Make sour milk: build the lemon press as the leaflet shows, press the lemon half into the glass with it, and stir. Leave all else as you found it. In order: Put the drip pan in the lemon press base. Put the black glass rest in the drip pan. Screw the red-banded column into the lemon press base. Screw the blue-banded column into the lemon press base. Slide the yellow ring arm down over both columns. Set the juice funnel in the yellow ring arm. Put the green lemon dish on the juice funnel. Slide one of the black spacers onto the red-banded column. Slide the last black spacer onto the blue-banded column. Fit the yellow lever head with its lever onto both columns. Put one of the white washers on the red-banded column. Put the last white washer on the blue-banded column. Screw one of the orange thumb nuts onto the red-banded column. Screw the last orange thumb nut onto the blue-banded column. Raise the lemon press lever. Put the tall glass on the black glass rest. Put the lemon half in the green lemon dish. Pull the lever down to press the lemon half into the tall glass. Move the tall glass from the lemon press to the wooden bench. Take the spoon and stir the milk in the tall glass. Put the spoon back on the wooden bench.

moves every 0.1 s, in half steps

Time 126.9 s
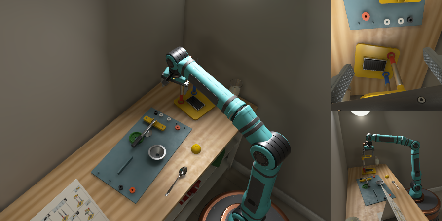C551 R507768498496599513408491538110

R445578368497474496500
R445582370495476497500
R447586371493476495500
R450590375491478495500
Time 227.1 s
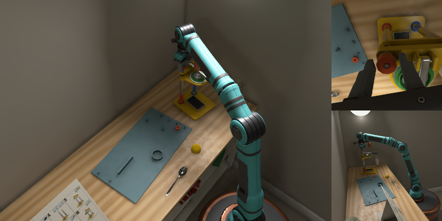C551 R521766539500600499559500581037

R500496498500370500500
R502496498500362502500
R502498498500360502500
R502498498502360502500
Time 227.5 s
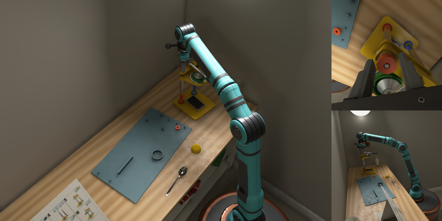C551 R521766539500600499486501599037

R502498498502360500500
R502496498502360500500
R502496498500360500500
R500496498500360500500
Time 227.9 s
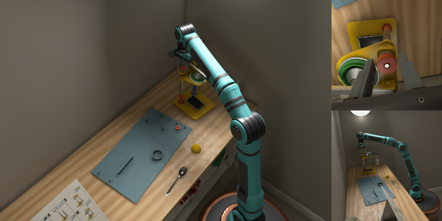C551 R521766539500600500418500558037

R500498498500360500500
R502498498500360500500
R502498498500360502500
R502496498500358502500
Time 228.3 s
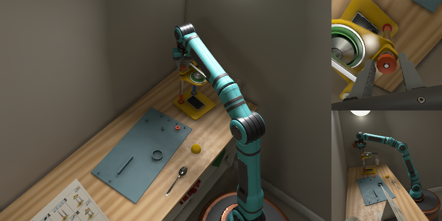C551 R521766539501600499402500480037

R502496498500358502500
R502496498500360500500
R502498498500360500500
R500498498500360500500
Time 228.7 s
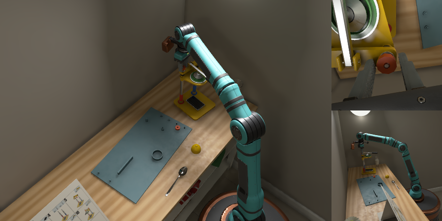C551 R521766539501600500447500415037

R500498498500360502500
R502496498500360500500
R502496498500360500500
R502498498500360500500
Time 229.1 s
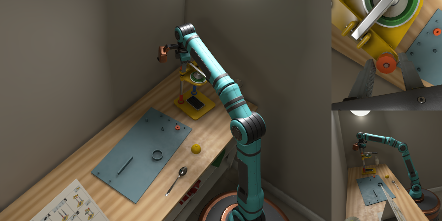C551 R521766539500600500526500403037

R500498498500360500500
R502498500500360500500
R502496498500360500500
R502498498500358498500
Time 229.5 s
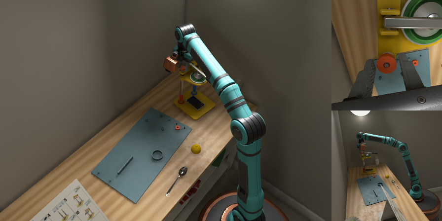C551 R521766539500600501588501452037

R502498498500366498500
R500498498500404498500
hold
hold
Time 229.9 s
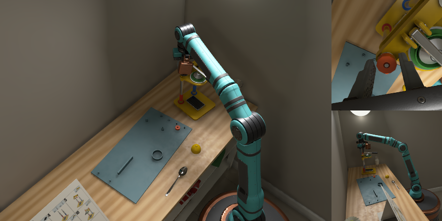C551 R521766539500600500599500512037

R502498498500496500500
hold
hold
hold
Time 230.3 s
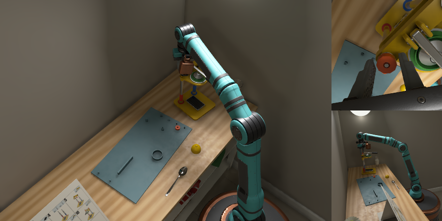C551 R521766539500600500599500514037

R502496498500502500477
hold
hold
R502498498500500500500
R500498498500524500500
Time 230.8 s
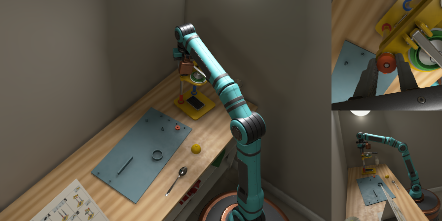C551 R521766539500600500599500513028

R500498498500568500500
R500498498500608500500
R502498498500630500500
R502498498500638502500
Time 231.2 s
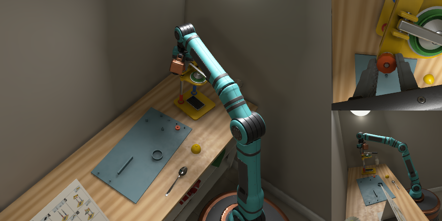C551 R521766539500600500593500464028

R502498498500640502500
R502498498500640500500
R502498498500640500500
R502498498500640500500
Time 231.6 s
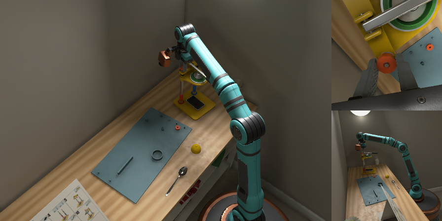C551 R521766539500600500539500408028

R502498498500640500500
R502498498500640500500
R502498498500642500500
R502498498500642500500
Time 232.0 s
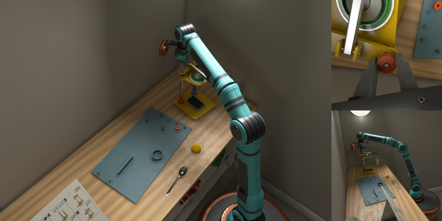C551 R521766539500600500459500409028

R502498498500640500500
R502498498500640500500
R502498498500640500500
R502498498500640500500
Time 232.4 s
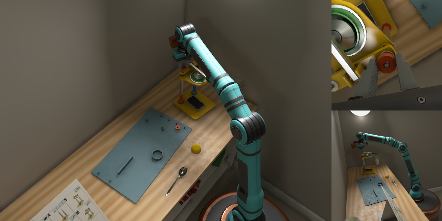C551 R521766540500600500406500467028

R502498498500640500500
R502498498500640498500
R502498498500642498500
R501498496500642500500
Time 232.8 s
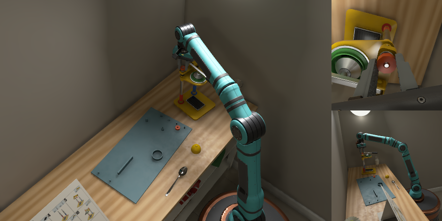C551 R521766540500600500411500546028

R501498496500640500500
R501498496500640500500
R500498498500640500500
R500498498500640500500
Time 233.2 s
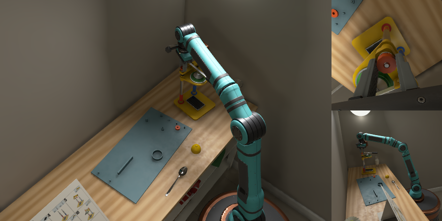C551 R521766539500600500473500596028

R500498498498640500500
R500498498500640500500
R502498498500628500500
R502498498500588500500
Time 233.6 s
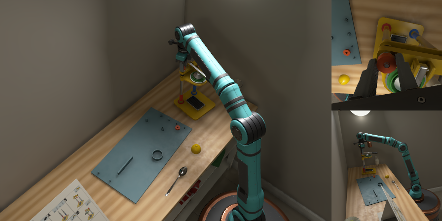C551 R521766539500600500550500586028

hold
hold
hold
hold
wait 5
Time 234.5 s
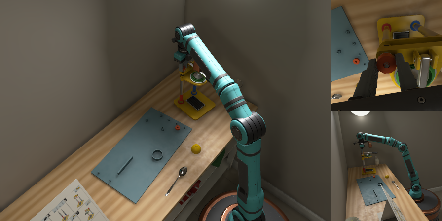C551 R521766539500600500566500575028

R502498498500500500510
hold
hold
R502496498
R502496498500486500500
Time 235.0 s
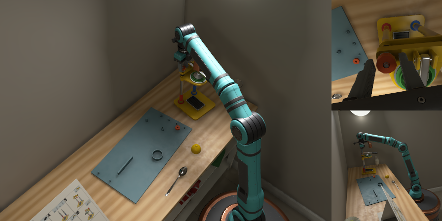C551 R521767539500600500566500575038

R502496498500446500500
R502498500500404500500
R502498500500374500500
R502498498500362500500
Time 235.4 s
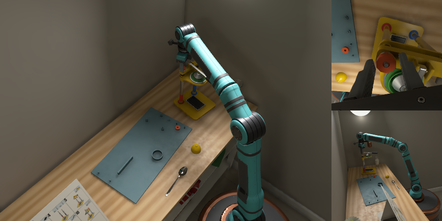C551 R521766540500600500528500596038

R500498498500360500500
R500498498500360500500
R500498498500360500500
R502498498502360500500
